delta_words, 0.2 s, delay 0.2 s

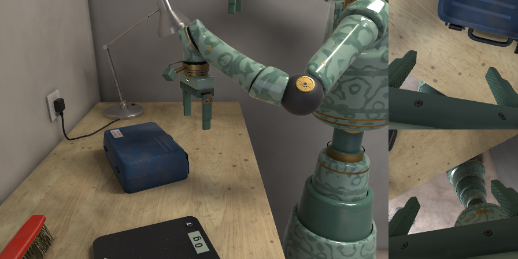R 129 58 1119, 0 100 0, 28 0 96, 110. L 2 322 847, 0 100 0, -43 0 90, 107. Camera 475, -1 39 92, 100 1 0

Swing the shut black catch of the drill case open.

R right 0 L left 12 down 51 near 6 tipright 1 close 57
